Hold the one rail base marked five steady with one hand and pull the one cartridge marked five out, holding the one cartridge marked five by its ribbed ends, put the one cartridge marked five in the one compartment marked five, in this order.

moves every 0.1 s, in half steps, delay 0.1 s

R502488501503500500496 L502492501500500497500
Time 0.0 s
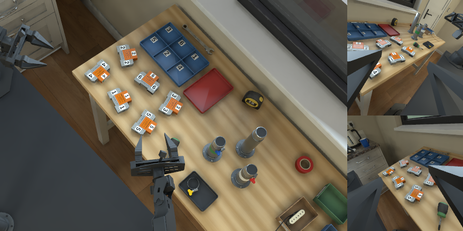C568 R514778340484531594598494519066 L432787407594524477482482403066

R502494504502498491500
R503504505498496477500
R501520511494488454500 L502492501
R497536516489476424500
R491542521490458394500
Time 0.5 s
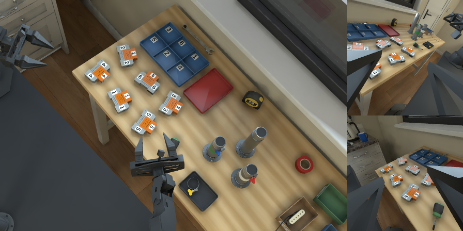C568 R515783341486537592594477523062 L432787407595523477481482403066

R487542523493446378500
R488538524495438373500
R490534522495436375500
R490530522496434378500
R488526521495430383500
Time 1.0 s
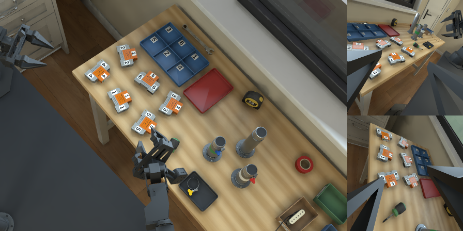C568 R513793344490554583530422555062 L432787407595523477481482403066

R489524520493426384500
R491524521494424387500
R491524521493422391500
R490524522493422394500
R490522522492420396500
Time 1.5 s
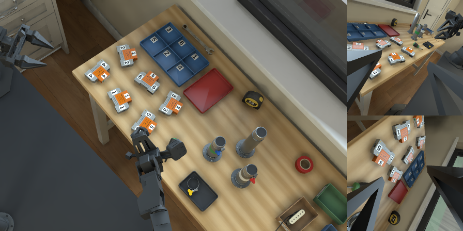C568 R511801347495566575438440550062 L432787407595523477481482403066

R489520520491418397500
R489518520488416397500
R488516521486414399500
R490516522485412401500
R490516525484412402500
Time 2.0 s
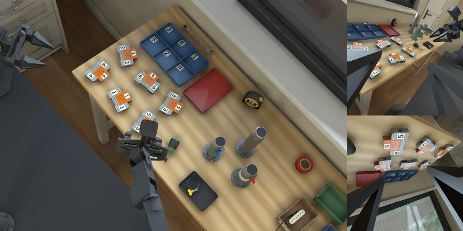C568 R510808350504574567400508498062 L432787407595523477481482403066

R491518524483412404500
R490520522481412405500
R488520521480410407500
R488520521477410407500
R491518521475410407500
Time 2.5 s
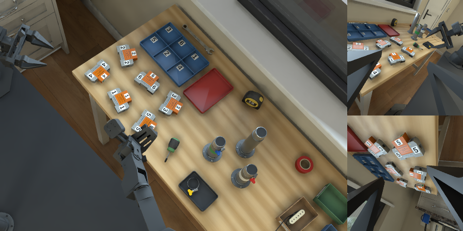C568 R509814353516578561448559438062 L432787407595523477481482403066

R492518519472410408500
R494518521469410408500
R494518523468412410500
R494520526464412411500
R495520529462414413500
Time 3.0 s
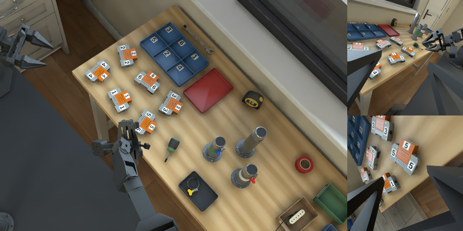C568 R508821355529577556537545419062 L432787407595523477481482403066

R495520529461418415500
R496520527463424421500
R498520524469444439500
R504520524480468461500
R506512521
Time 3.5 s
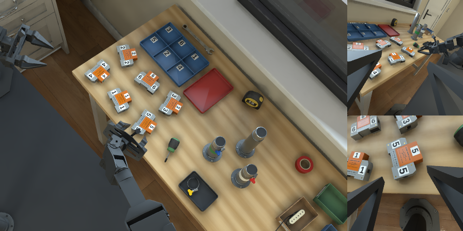C568 R508828359541574552583494444062 L432787407595523477481482403066

R505502517
R503492513501500498500
R501488511
hold
hold
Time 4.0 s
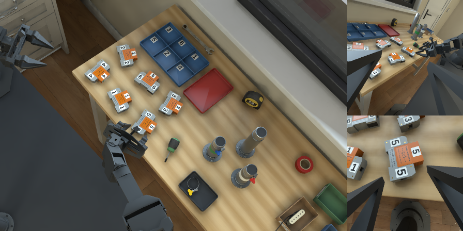C568 R509830360543574551583490445062 L432787407595523477481482403066

R500494513504500501500
R498506519505498504500
R499518527
R501530534505498507500
R505532535
R506528533505498504500
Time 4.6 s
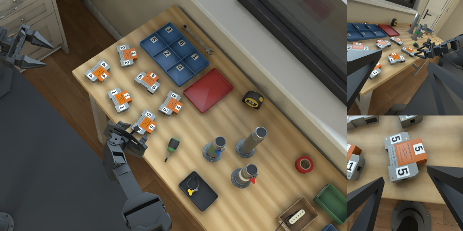C568 R509835362541575552584491446062 L432787407595523477481482403066

R506518528
R505506522
hold
R500490516
hold
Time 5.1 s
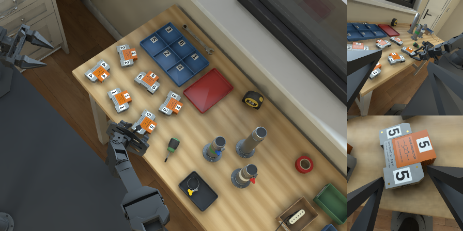C568 R510840365541575552584492447062 L432787407595523477481482403066

R498488512504500501460
R498488512504500501460
R498486512504500501460
R498486512504500501490
R498486512504500501490
R498486512504500501490
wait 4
R503472513506502502500 L507492498504502498492
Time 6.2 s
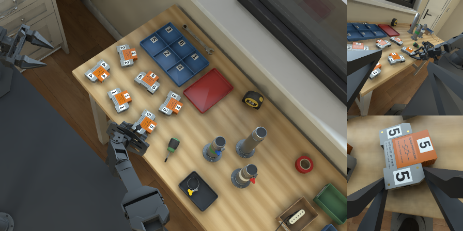C568 R510840365540575552584492447047 L432787407595523477481482403066

R504454514 L512492492513504497500
R500422513 L520496478527512496500
R491390511509506508500 L526498465542520496500
R482372506511528534500 L530504450562530493500
R473378499510554564500 L535508441579540492500
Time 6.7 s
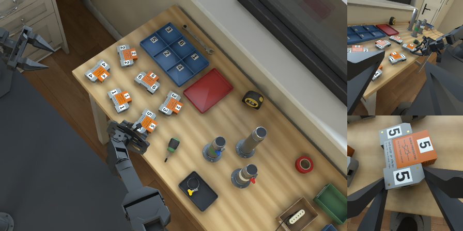C568 R510834365541576550583491445047 L435789403593527474474498403058

R468400489505578586500 L536510436590548488500
R469418485499592594500 L539508436592554485500
R465438482491602591500 L538508438592558482500
R460454483480604585500 L536508436589562479500
R457460483474606577500 L536508436589564476500
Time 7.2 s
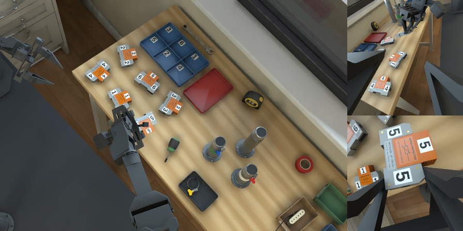C568 R505823361517594529534522409047 L441794391584540463446554436058

R457470483466608570500 L535506438585568474500
R460478483457608563500 L533506440582570471500
R461478481450608555500 L532506444579574469500
R463480483443606549500 L533506447576576466500
R463480483436606541500 L533504447572578465500
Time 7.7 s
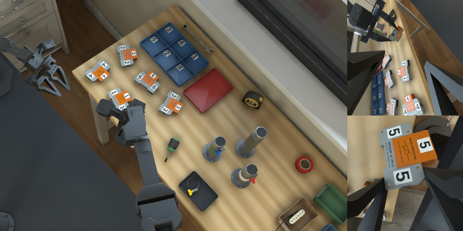C568 R497821356484599499453492412047 L446798379571552453445583509058

R463482483428602532500 L531502446569578463500
R463482483422598527500 L530502444565580460500
R461484481415592519500 L530504447561584459500
R461486484410588512500 L532506448558584457500
R461484484404582504500 L533506450554586456500
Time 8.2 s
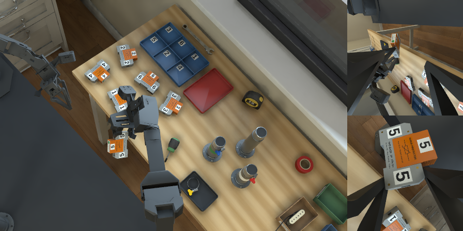C568 R490820351455584470416449483047 L451802369556561444490572569058

R463482483403574499500 L533504447551586456500
R465476482404564494500 L533504447544582458500
R469472485411552492500 L532504451537576461500
R473472489431538493500 L530502460525556469500
R478474492454522496500 L525496469514534480500
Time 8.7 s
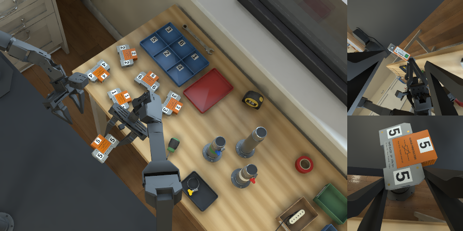C568 R483820347438557447424470557047 L457806360539568438551540576058

R486476499476512501500 L519490479506516489500
R492480501490504502500
L509486492
hold
L508488493498502496497
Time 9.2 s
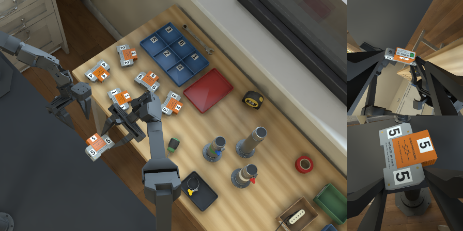C568 R481818346435549442428482567047 L459807357536569437560534572058

L512500492497500495497
L518514487493500492500
L534522474489498486500
L546528460487500482500
L549524452
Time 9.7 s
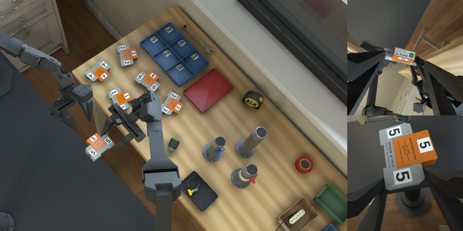C568 R481818346435549442428482567047 L462810355539565435563532570055

L542518454492498494500
L535502464
L526492477
hold
L513484493
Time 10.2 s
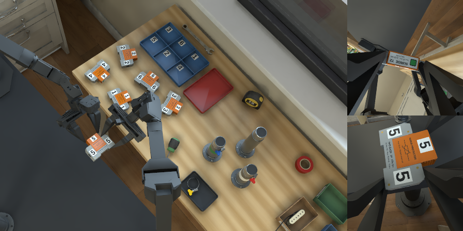C568 R481818346435549442428482567047 L468815349541562433564533570055

hold
L509482495498500496460
L509482495498500496460
L511482499499498494460
L511484499499498494490
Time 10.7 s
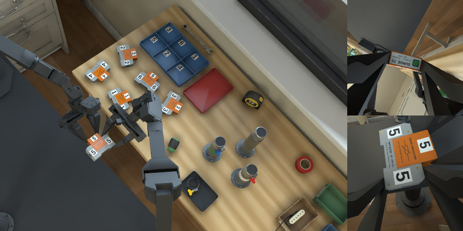C568 R481819346435549442428482567047 L468815348541562433563533570044

L511484499499498494490
L511484499499500494490
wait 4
R509486502 L508482512497502495500
R523488500 L507480526
R531488500506498502500 L505484538495504496500
R535492498506496502500 L502490545495504496500
R539494496 L501494552
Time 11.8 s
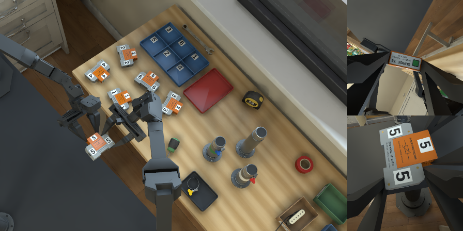C568 R481818346433548443429482568047 L467814349538561430566535567044

L502500558500498500500
L501500562
L500500567
L497500570
L497496570
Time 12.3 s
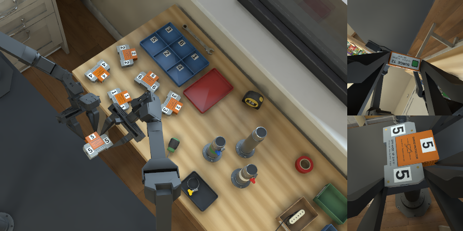C568 R481819346434548442428483568048 L465816352536560429568536564035

L499490561501490498490
L490476525499496494466
L486474504
hold
hold
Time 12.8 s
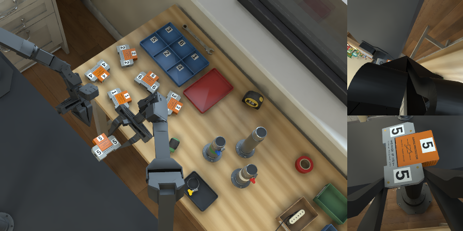C568 R486820346435549442428482567048 L464817360538562431564536568000

hold
R499482502504500501500 L506484499498500496500
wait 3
L506484499
L508484496498500496540
L513482487498502496540
L522480476498504493540
L535478464498506490522
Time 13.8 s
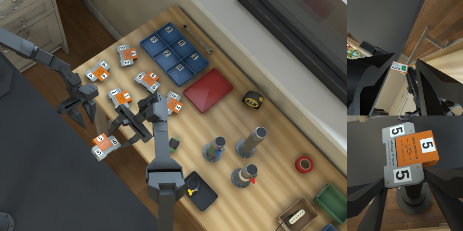C568 R486820346435549442428482567048 L465817359538562431565536567040

L540478457497506487500
L539480462
L531482471498502490500
L522484482498502493500
hold
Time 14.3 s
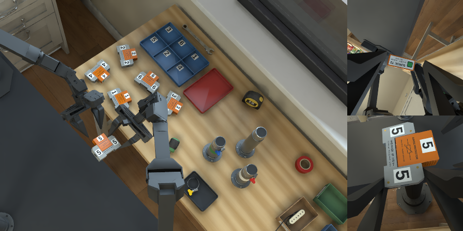C568 R486820346435549442428482567048 L470816353538560430568534565053

hold
hold
L510480488
L515476479
L522478469
L526482465498500496500
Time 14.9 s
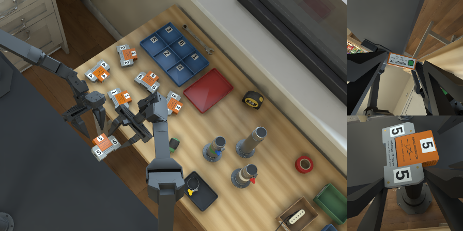C568 R486820346435549442428482567048 L471815352538560429568534565053

L527486470
L522486479
L516486487
hold
hold
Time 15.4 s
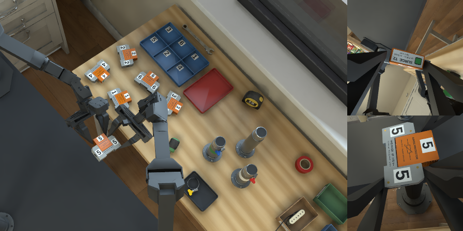C568 R486820346435549442428482567048 L473816348538560429568534565053

L509484495498500496460
L509484495498500496460
L509482495498500496460
L508482493498500496490
R497482503 L508482493498500496490
L508482493498500496490
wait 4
R510486500504498501500 L509478515498498496500
R521488499 L511474534498496496500
R528490497504496501500 L513478551497494497500
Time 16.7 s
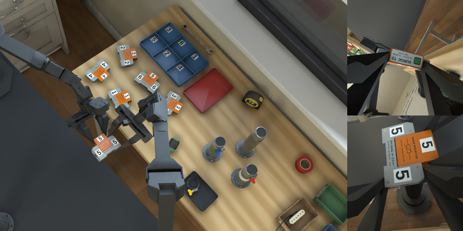C568 R486820346435549442428482567047 L474816348538560429568534565045

R532490495 L513484567498492499500
R535492495506494502500 L514488578498488499500
L515492587500486500500
L514494591502484501500
L514494594
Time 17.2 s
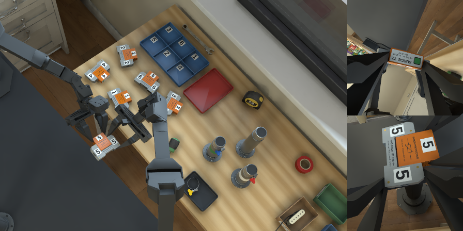C568 R486820346434549443429483568048 L473816349536559427569535563045

L517494591503482500500
hold
hold
hold
R500486503517496504500 L497472516498498496500
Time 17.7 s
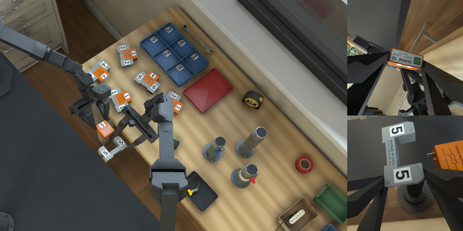C568 R491820345435549442427482566048 L474818361540561431563536569045

R508486512533492506500 L496470533500496497500
R511484519562478512500 L507466562503488500500
R512472523588462515500 L525466584507480501500
R515464523607446517500 L537478597510472503500
R512462520614434512500 L548486603513468506500
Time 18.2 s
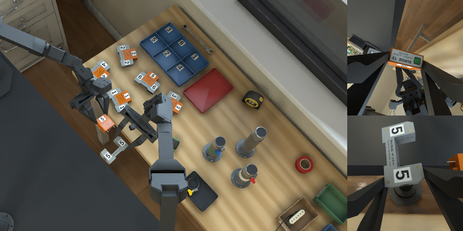C568 R493823347439562450421458544048 L475819370541564436557537574045

R512460520615424508500 L556484602516466505500
R512460520612418501500 L559482602518462507500
R515460523606410493500 L559486599518460507500
R515460525601406486500 L559488596518458507500
R517464527594402479500 L557486595519458505500
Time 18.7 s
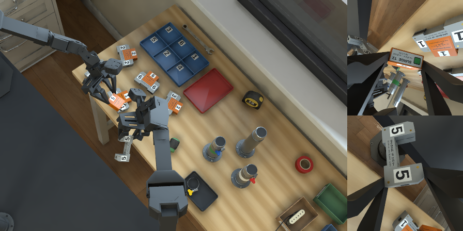C568 R496821351457587477423451458048 L484819389549574455532533589045

R517468527589398472500 L559484596519456505500
R520472526584396463500 L559484599520454504500
R520474526578394455500 L559482602522452502500
R520478526570392449500 L561482603521450499500
R520484524562392439500 L561482603523450498500
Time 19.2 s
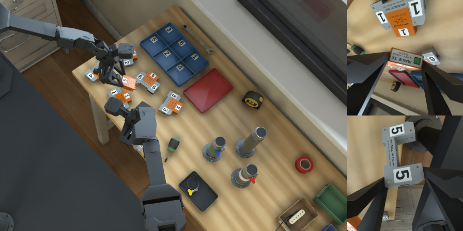C568 R500821356484598508476504403048 L493820408553582481497524597045

R521492525555394432500 L555484606522448495500
R523500526548394425500 L551486608523448493500
R525516530537396416500 L549484611523448493500
R526530531529400410500 L550482613523448490500
R523542532520410411500 L552482611524446489500
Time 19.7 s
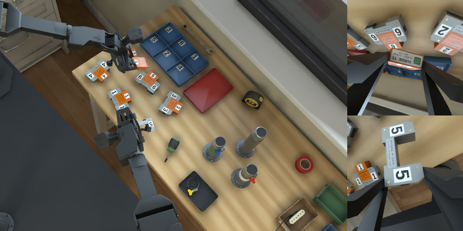C568 R505826360516591537556522420048 L502821428554583513460512591045

R520558529513422418500 L553484607524448486500
R520560524508446439500 L552488598523452485500
R518554519 L549492586521462486500
R513540513 L541492567516476487500
R508524509502496494510 L535490546
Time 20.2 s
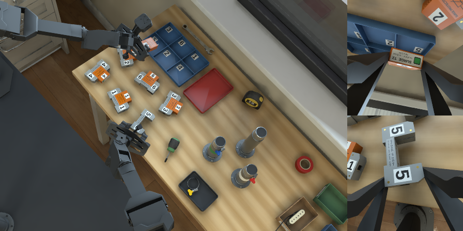C568 R509838364535577554587494451048 L511823446549576541431505572045

R505510507501498498500 L524486527
R503500505
hold
L512474504
hold
hold
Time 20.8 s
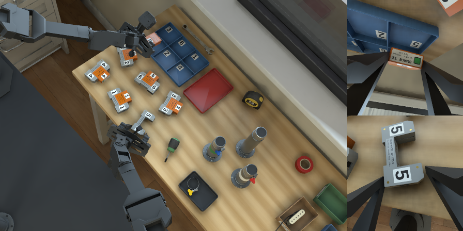C568 R510840365535576554588493453058 L513825450549575545429504571045

hold
R498472496504500501500 L510490510502500494500
R495448483 L509506515503500493500
R501416454 L508526519505498491500
R507388428506500502508 L505542519506498492500
R516382413 L504544514
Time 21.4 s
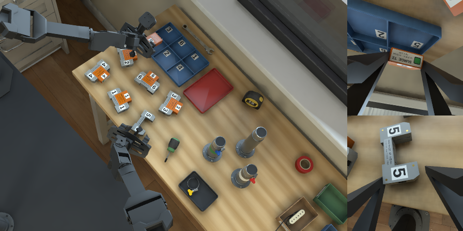C568 R510835360536577553588492453058 L514828452551573546429505570045

R523394408 L505536509
R522416422 L505520504
R515438443503500503500 L505508504
R508458465 L503498503
hold
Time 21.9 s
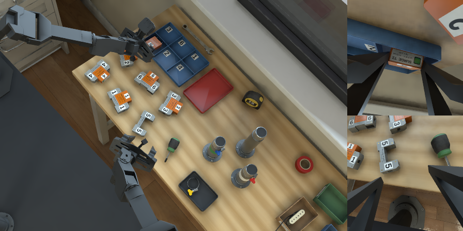C568 R514820345535576554588493452066 L514836453551572547429504570045

hold
hold
L503490503501500498510
L503490503501500498506
hold
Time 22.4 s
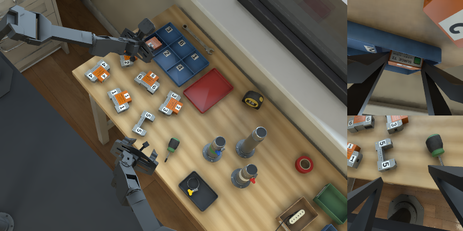C568 R515819343535577554588493452066 L514836453551572547429504570054

hold
L503482503
L501464498502500494500
L497442495502500491500
L488418490
L480388486502502491515
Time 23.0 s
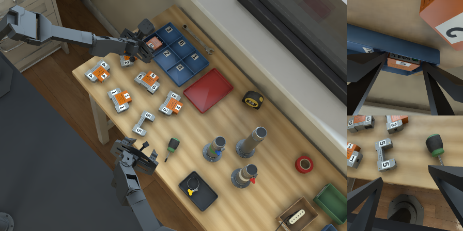C568 R515819343535577554588493452066 L513837453550572547428504570051

L460370486
L439366484
L423374484
L420386481
L431408483
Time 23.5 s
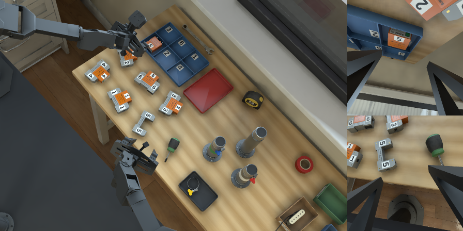C568 R515819343535577554588493452066 L503820450551572548429504570066

L450428485
L472446490
L487458494
hold
hold
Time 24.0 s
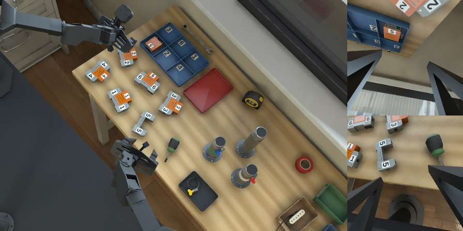C568 R515819343535577554588493452066 L495813449551572547429504570066

hold
hold
hold
hold
hold
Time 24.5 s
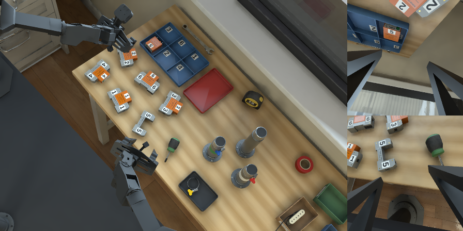C568 R515819343535577554588493452066 L495813449551572547429504570066

hold
hold
hold
hold
hold
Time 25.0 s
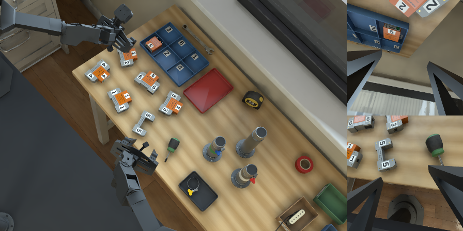C568 R515819343535577554588493452066 L495813449551572547429504570066

done
